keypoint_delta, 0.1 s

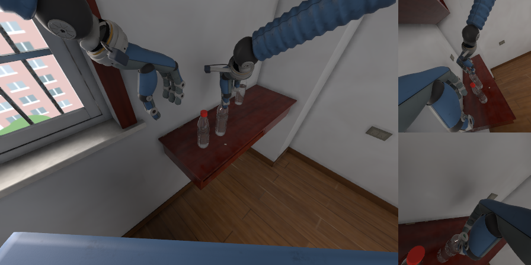R 126 415 671, 1 100 8, 4 -8 100, 16, tips 26 46 197, 28 102 200, 11 72 101, -18 68 91. L -112 298 452, 5 100 7, -57 8 -82, 70, tips 26 -27 198, 37 -123 200, 7 -123 200, -22 -124 194. Camera 1439, 0 69 73, 100 0 0

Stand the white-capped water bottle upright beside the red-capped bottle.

R500500500500501489501500511t500492500i498512499m500495507r500498508 L500500500498500496503499503t500500500i500500500m500500500
